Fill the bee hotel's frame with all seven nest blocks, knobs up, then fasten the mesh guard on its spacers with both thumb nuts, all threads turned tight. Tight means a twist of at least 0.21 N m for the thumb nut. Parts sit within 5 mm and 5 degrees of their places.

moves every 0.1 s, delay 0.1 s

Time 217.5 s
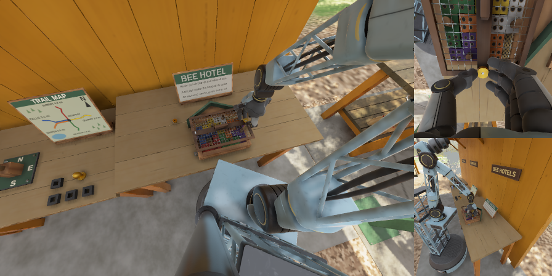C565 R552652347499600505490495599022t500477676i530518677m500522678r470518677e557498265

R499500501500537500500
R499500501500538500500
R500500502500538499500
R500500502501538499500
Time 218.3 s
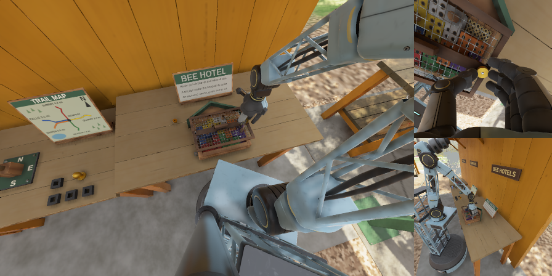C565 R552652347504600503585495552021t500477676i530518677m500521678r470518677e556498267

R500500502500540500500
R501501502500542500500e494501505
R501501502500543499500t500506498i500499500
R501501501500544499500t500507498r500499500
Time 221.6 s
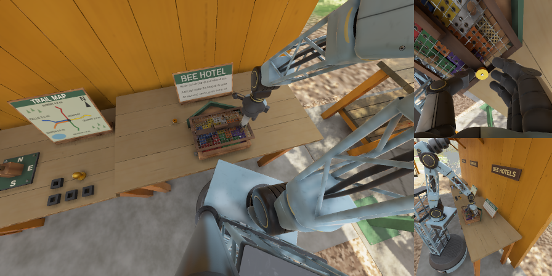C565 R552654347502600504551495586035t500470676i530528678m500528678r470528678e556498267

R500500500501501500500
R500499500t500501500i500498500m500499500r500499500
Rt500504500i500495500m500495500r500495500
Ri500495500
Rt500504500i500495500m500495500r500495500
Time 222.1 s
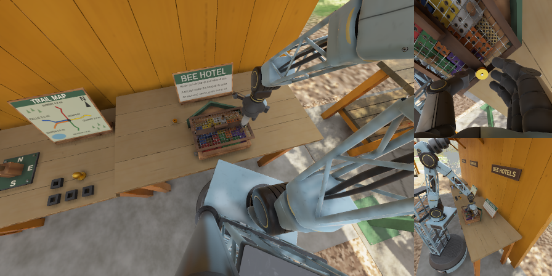C565 R551653347502600505552494585031t500471676i530525678m500526678r470525678e556498266

Rt500499500i500495500m500495500r500495500
Rt500499500i500495500m500495500r500495500
Ri500495500m500495500r500495500
Ri500495500m500501500r500495500
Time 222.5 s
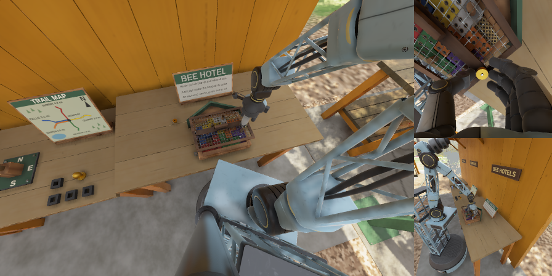C565 R551653347502600505552494585026t500472676i530519678m500521678r470520678e556498266

Ri500495500r500495500
Ri500495500r500495500
Ri500494500r500495500
Ri500494500r500495500
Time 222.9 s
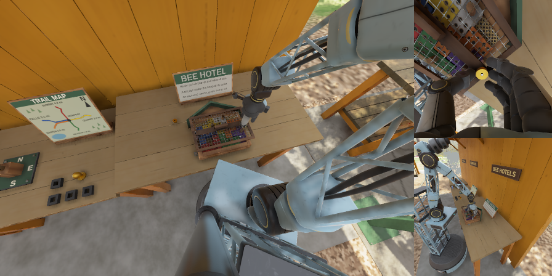C565 R551653347502600505552494585028t500471676i530514678m500522678r470514678e556498266

Ri500494500r500495500
Rr500495500
Rt500505499i500497499m500496499r500498499
Rt500516495i500493496m500491497r500494497
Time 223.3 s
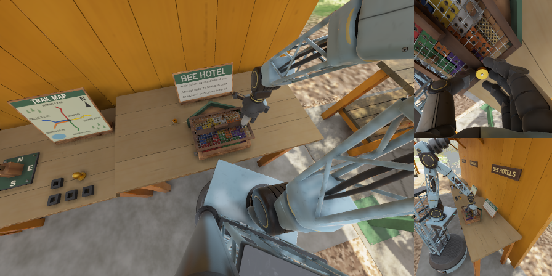C565 R551653347502600505552494585028t500472676i530507678m500522678r470508678e556498266

Rt500502500i500499500m500497500r500499500
Rt500507498i500497499m500496499r500497499
Rt500516494i500494497m500490496r500493497
Rt500524489i500488494m500485494r500488494
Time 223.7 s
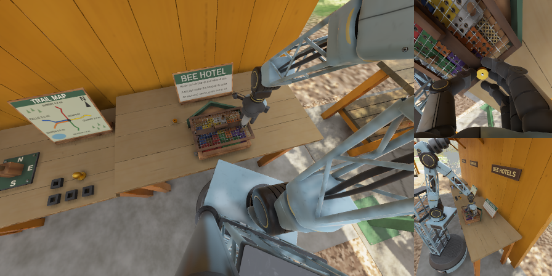C565 R551653347502600505552494585024t500474675i530503676m500521678r470504676e556498266

R501500501500502501500t500524490r500491496
R501500501500513501500i500494498m500484495r500494498
R501499502500525500500
R500499503501530500500m500483494
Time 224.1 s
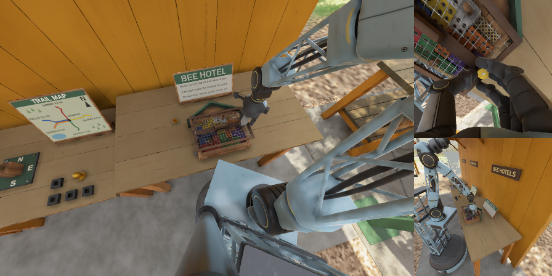C565 R552654346502600504566496575022t500477675i530493672m500522678r470495672e555498267

R499499505501530500500t500522490m500484495
R498499508502520500500t500523490i500499500m500484495r500499500
R498499510502509500500
Rt500523490i500502502r500499500
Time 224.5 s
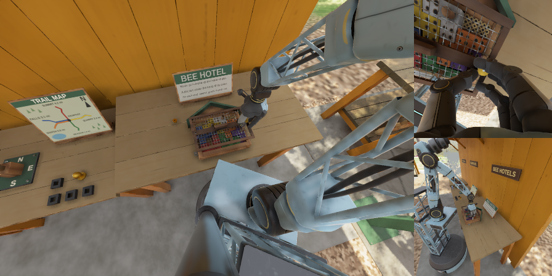C565 R552654345504600501583496556020t500477674i530490670m500520678r470494672e555498268

Rm500484495r500499500
hold
Ri500502502
hold
Rt500516493i500511504m500490496r500508502
Rt500503499i500522507m500500499r500523506
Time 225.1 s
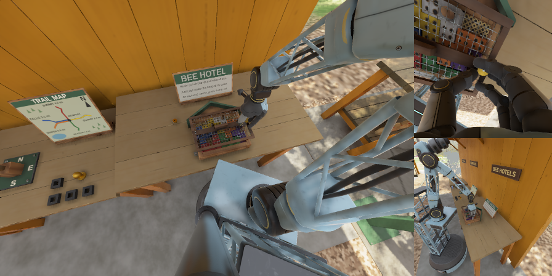C565 R552654345504600501583496556020t500477675i530489670m500520678r470493672e555498268

Rt500494501i500530507m500507499r500530505
Rt500492501i500539509m500508500r500522503
Rt500491501i500542510m500508500r500517501
Rt500492501i500542510m500504500
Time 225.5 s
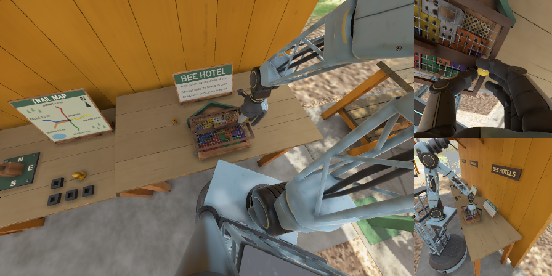C565 R552654345504600501582496556027t500474675i530498668m500525678r470519677e555498268

R499502503t500497501i500520504
Ri500501500m500499500
R500500499501502500500i500493500
hold
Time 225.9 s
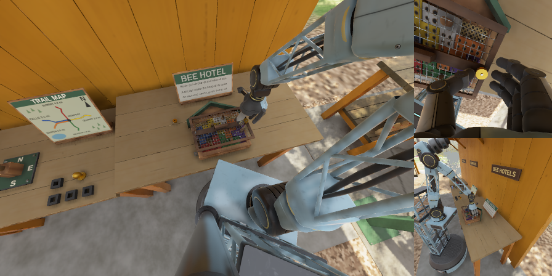C565 R552653347503600503584496554036t500470676i530535679m500529678r470528678e555498268

hold
hold
Rt500503500i500496499m500497500r500497500
Rt500505500i500494499m500496500r500495500
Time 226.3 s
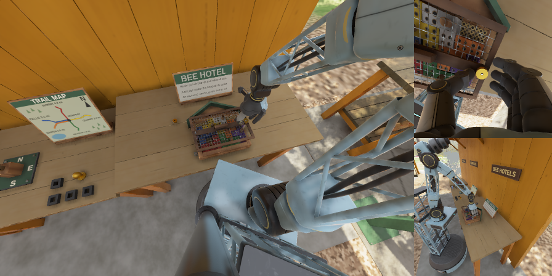C565 R552653347503600504585495553035t500470676i530529678m500528678r470528678e555498267

Ri500494500m500496500
Rt500505500i500495500m500496500r500495500
Rt500505500i500496500m500496500r500495500
Rt500500499i500495500m500496500
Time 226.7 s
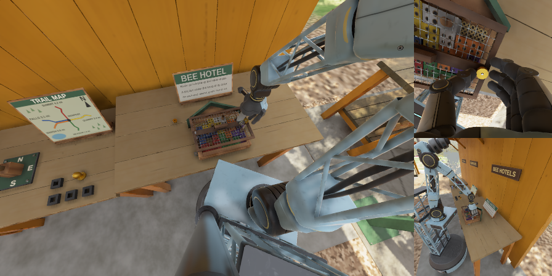C565 R552653347503600504585495553025t500474676i530522678m500522678r470521678e555498267

Rt500499500i500495500m500496500r500495500
Ri500495500m500501500r500495500
Ri500495500m500501500
Ri500495500r500495500
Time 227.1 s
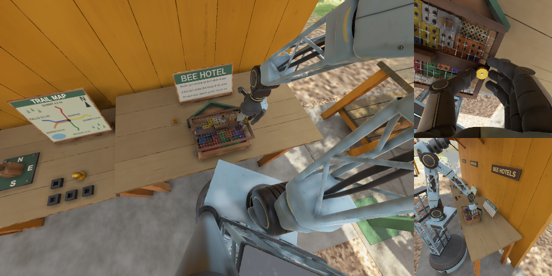C565 R552653347503600504585495553025t500473676i530517678m500521678r470517678e555498267

Ri500495500r500495500
Ri500495500r500495500
Ri500495500r500495500
Ri500495500r500495500
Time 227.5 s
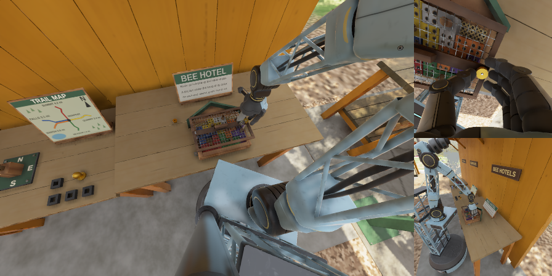C565 R552653347503600504585495553026t500473676i530510678m500522678r470511678e555498267

Rt500505498i500498499m500498499r500499499
Rt500515495i500495497m500492498r500495497
Rt500524490i500491495m500488496r500491495
Rt500525489i500490495m500487495r500490495
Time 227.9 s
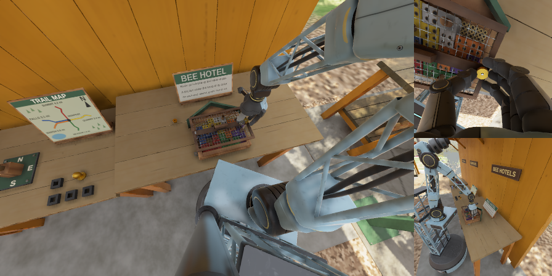C565 R551653347503600504585495553021t500477675i530504675m500521678r470505675e555498267

R501500501500507500500t500524490m500485495r500492497
R502499502500519500500m500484495
R502499502500528500500m500483495
R503499502500531500500i500499500m500483494
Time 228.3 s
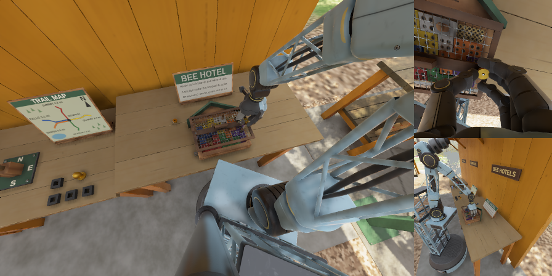C565 R551653347504600502594495532020t500479674i530498672m500522678r470497672e555498268

R503499502500525500500t500521491
R503500501500513500500
hold
hold
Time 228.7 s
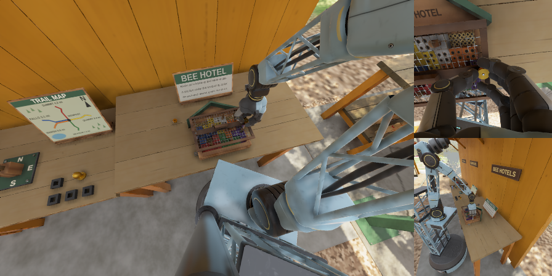C565 R551653347504600501599495511020t500478674i530497672m500522678r470497672e554499268

R503499501500513500500
R503499501500526500500m500482494
R503500501500531501500
R503500501500530501500
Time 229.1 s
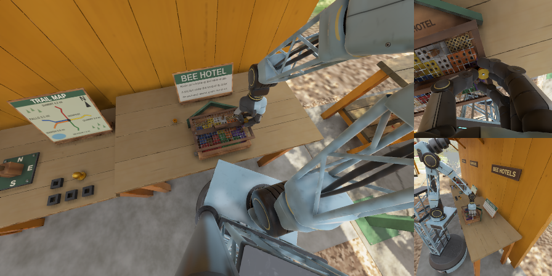C565 R551653347504600500598496482021t500478674i530497672m500522678r470497672e554499269

R503499500500520500500
hold
hold
hold
